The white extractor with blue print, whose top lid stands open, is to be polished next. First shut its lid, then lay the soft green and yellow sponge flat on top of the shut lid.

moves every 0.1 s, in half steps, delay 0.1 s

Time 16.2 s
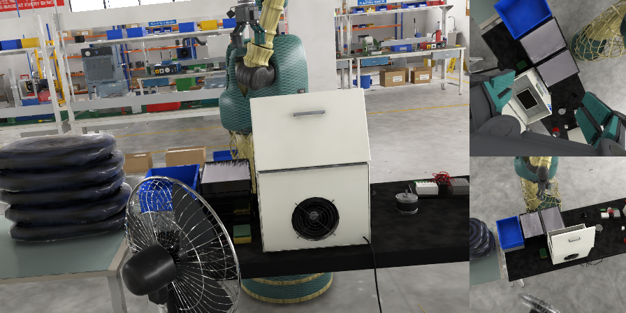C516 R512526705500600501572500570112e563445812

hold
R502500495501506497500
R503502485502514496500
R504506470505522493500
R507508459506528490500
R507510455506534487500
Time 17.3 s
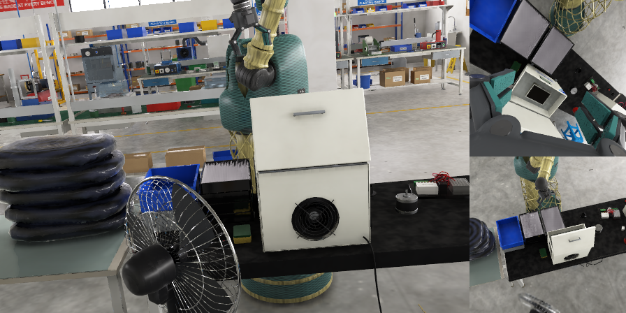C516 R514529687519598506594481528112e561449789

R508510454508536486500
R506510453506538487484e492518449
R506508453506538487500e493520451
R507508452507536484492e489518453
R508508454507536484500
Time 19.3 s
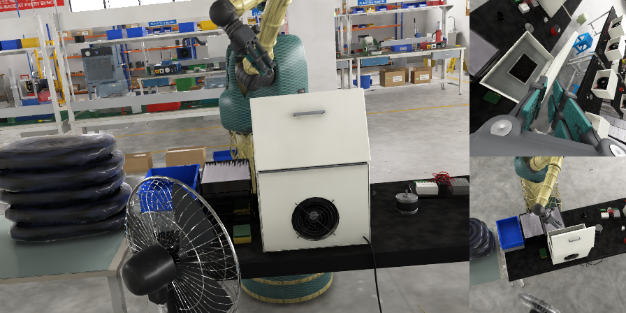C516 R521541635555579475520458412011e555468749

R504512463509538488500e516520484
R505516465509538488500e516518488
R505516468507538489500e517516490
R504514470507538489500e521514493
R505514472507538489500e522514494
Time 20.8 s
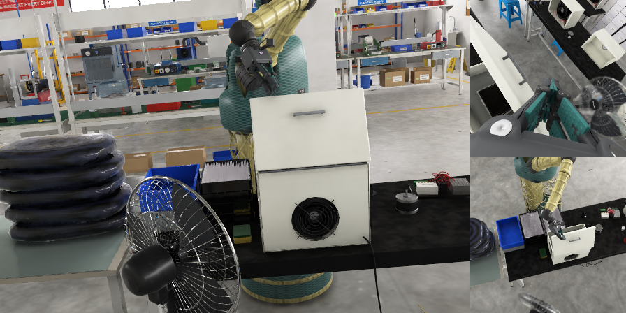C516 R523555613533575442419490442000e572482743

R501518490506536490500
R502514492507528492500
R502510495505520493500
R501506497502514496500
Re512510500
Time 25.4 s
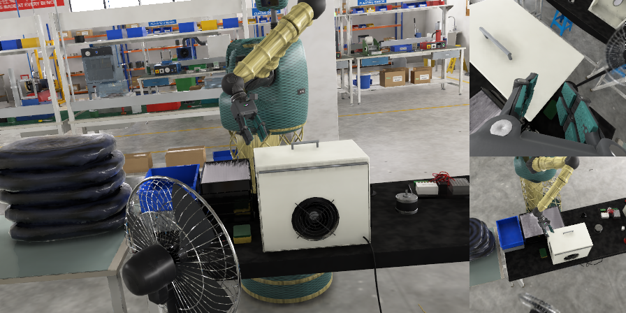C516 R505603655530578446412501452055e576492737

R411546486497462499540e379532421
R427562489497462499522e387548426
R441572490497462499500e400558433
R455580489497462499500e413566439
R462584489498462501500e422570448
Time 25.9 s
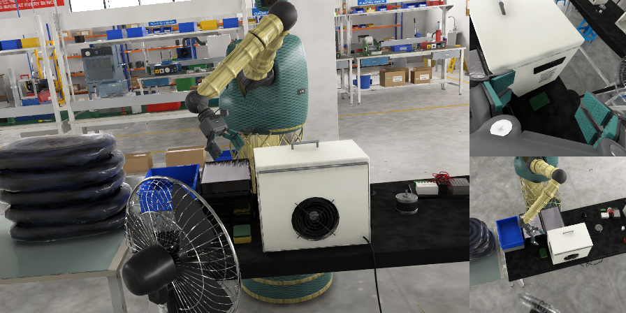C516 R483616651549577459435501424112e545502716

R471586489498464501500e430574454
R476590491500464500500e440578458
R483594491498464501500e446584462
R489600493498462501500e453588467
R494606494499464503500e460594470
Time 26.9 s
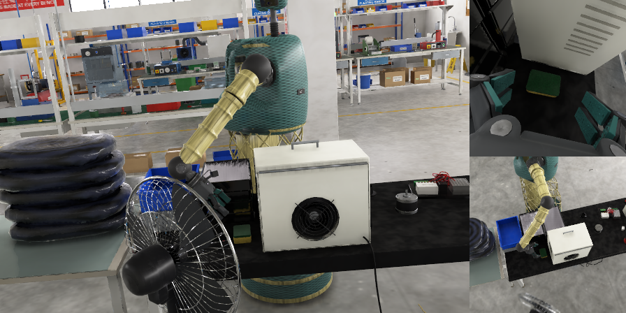C516 R474670645564577498496501400112e517548697

R513518506498496501500e496524498
hold
hold
hold
hold
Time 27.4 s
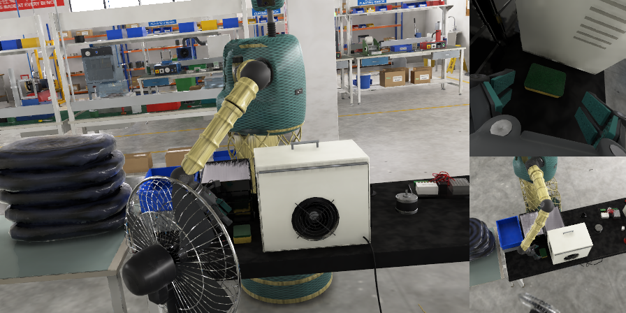C516 R475677645564577501501500400112e519549697

hold
R506498506
R508498507
R507498505
R504500502
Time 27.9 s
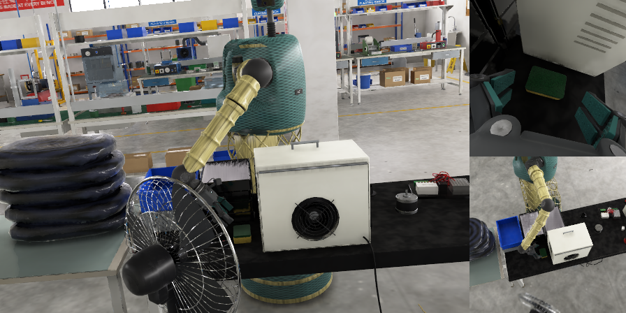C516 R477676646563577500500500400112e521548697

hold
R500504500
hold
R500510500
R510522501
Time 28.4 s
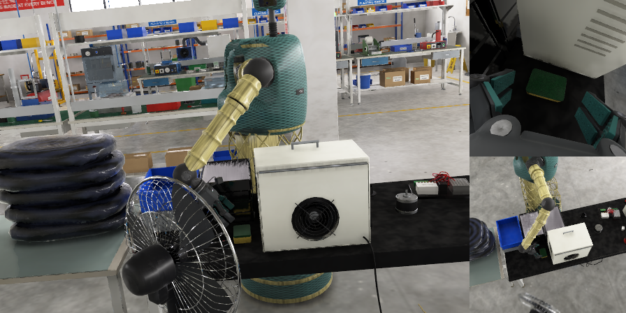C516 R477675646563577500501500400112e520549697

R519536501
R528546500e505540497
R533548502500502500500
R532544500
R525534500
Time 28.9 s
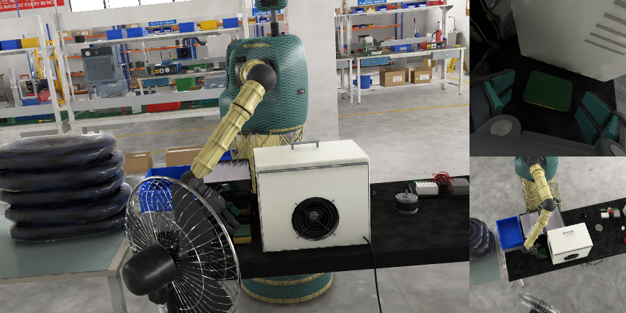C516 R484684647563577500500500400112e521556696

R519524501
R514514501
R511506503
hold
hold
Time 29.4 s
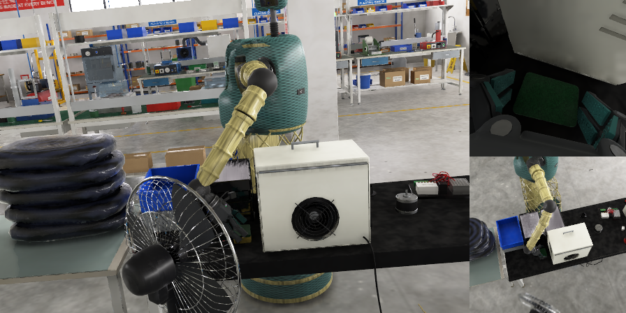C516 R488691647563577500500500400112e522559696

R502496503500500500470
hold
hold
hold
hold
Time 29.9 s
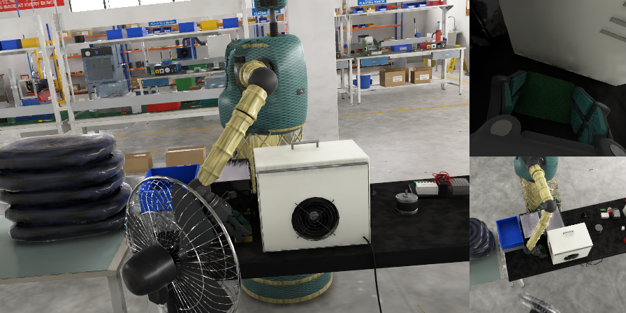C516 R488690647563577500500500400083e523558696

hold
R500502500
hold
hold
R487484498e498492501
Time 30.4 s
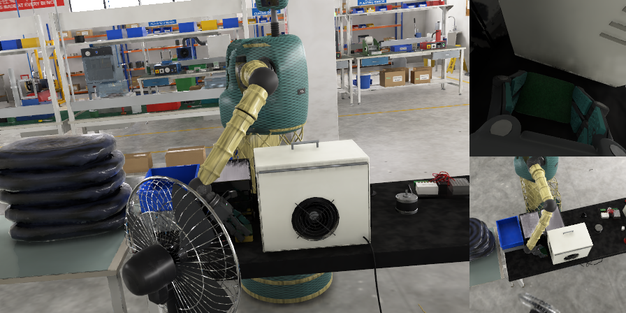C516 R489690647563577500500500400083e522559696

R477460499500502500500e498480501
R468434500500508500500e495458503
R466414496498514501500e494438506
R468402495498520501500e496428509
R474394494500526500500e498422513
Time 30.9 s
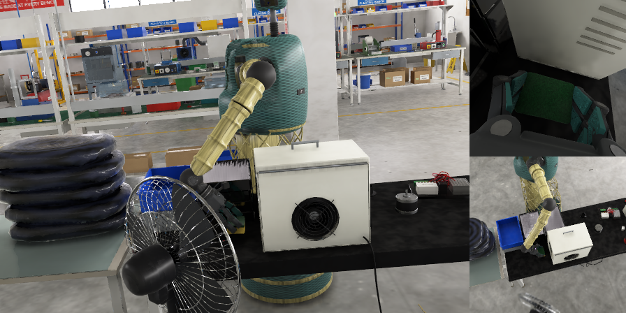C516 R482678646563577496494500400083e522550697

R481392495500530500500e503426514
R488390495500532500500e507428517
R494390494500532500500e511432519
R501392493500534500500e516438521
R507396492500536500500e520442523
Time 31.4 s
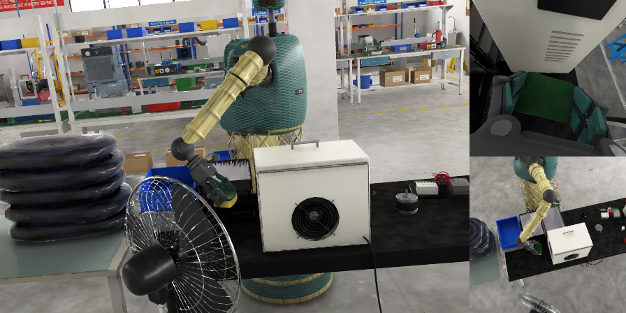C516 R475650643559578478466500406083e527526702

R511400491500536500500e523446524
R516404491500536500500e527452524
R521408488500536500500e534456527
R526416485500536500500e540460530
R532420484501536497500e548462532
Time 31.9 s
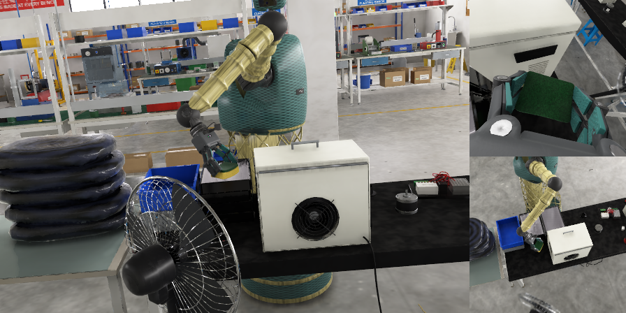C516 R479622640548578459436500423083e540506713

R538426483501536497500e560464537
R544436480500536500500e574466545
R555444476500536500500e590472553
R570448481500536500500e600478558
R585454488500536500500e605488563
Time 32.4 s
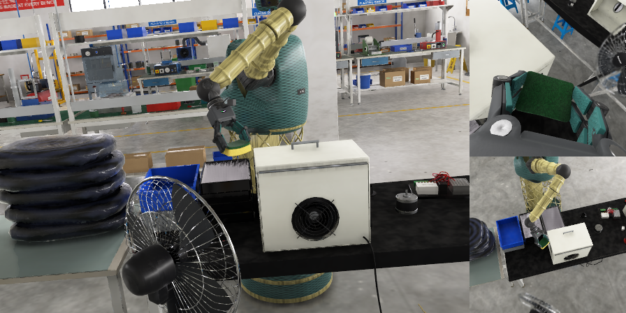C516 R491602635532577445413500450083e560495725

R595464492500534500500e605500563
R597482493500532500500e600512558
R597500489500530500500e595520554
R595520485500528500500e590530550
R596530487500526500500e582536548
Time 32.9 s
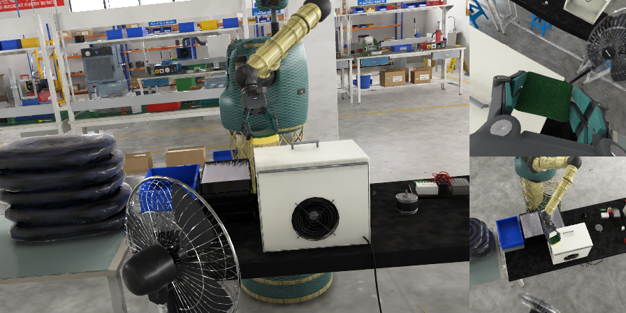C516 R516595632513578438402500480083e587496742

R588536494500522500500e568538539
R575538499500518500500e555536528
R552538498500510500500e539530517
R533536497500504500500
R517530497
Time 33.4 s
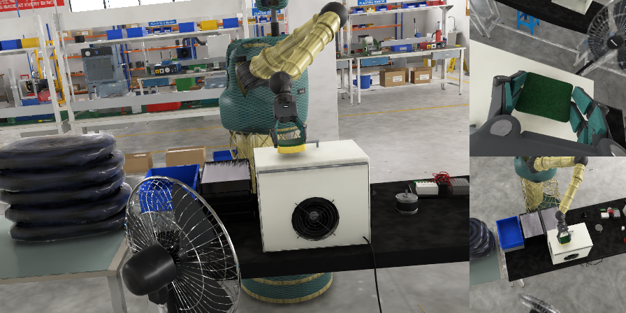C516 R537605630501578437400500499083e604506751

R509520500
R504508502
R501502502
hold
hold
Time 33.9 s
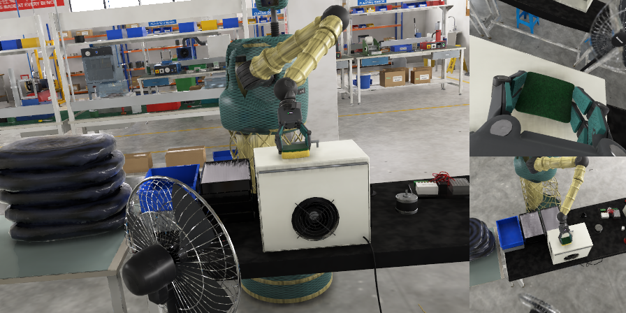C516 R539610630500578437400500499083e606508750

R501500502500500500521
hold
hold
hold
R500496500500500500508
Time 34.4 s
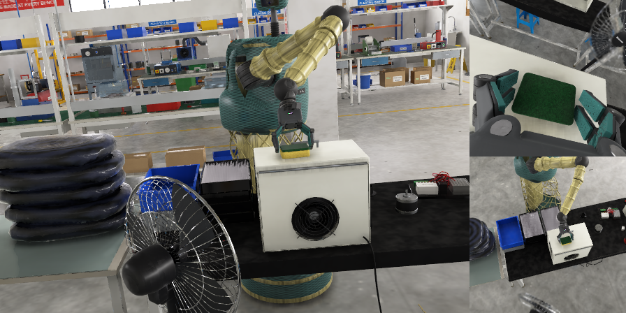C516 R539610630500578437400500499104e606508750

R500478509e502488512
R500454521e504474528
R500430537e504456544
R500416548498500501500e505444557
R499414556e507444565
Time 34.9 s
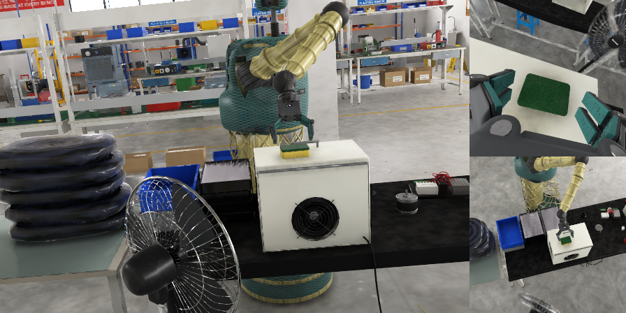C516 R539601634501578437400500499112e606503756

R499422556e504448564
R501440546499500498500e489442554
R500460532e474440540
R498482517e480460521
Re491486505
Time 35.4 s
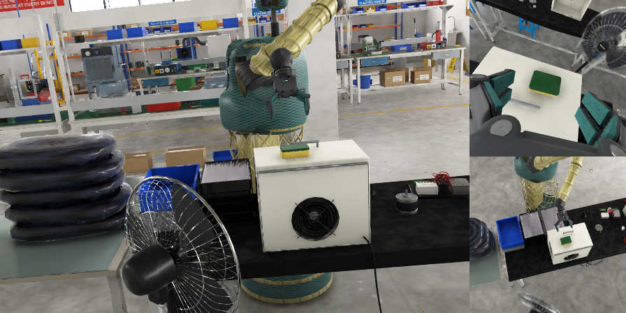C516 R539583647501576435400500499112e605487771

hold
R502500499
hold
hold
R498500501
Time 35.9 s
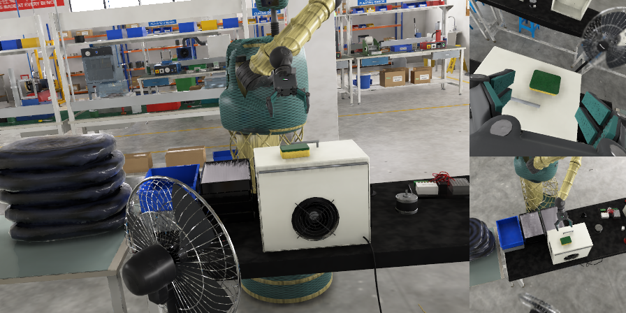C516 R539582647501577436400501499112e603485772

R496502498
R494500497
hold
hold
hold
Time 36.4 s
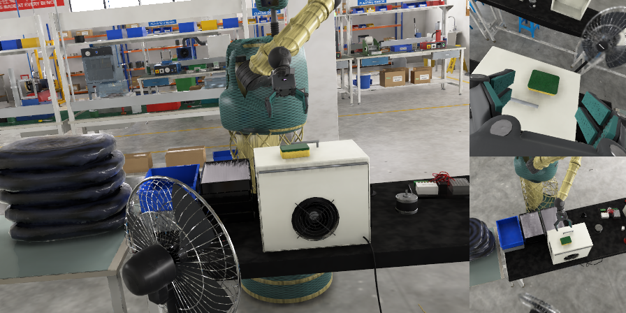C516 R538582646501577436400501499112e603485771

hold
hold
hold
hold
R501500502
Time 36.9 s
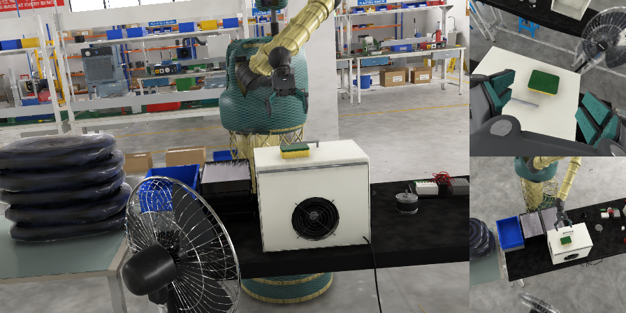C516 R538582646501577436400501499112e603485771

hold
hold
hold
hold
hold
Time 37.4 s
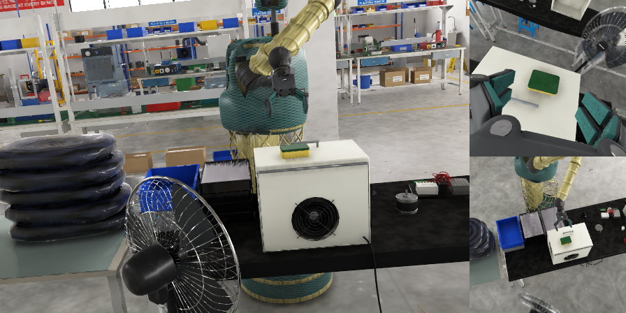C516 R538582647501577436400501499112e603485771

done
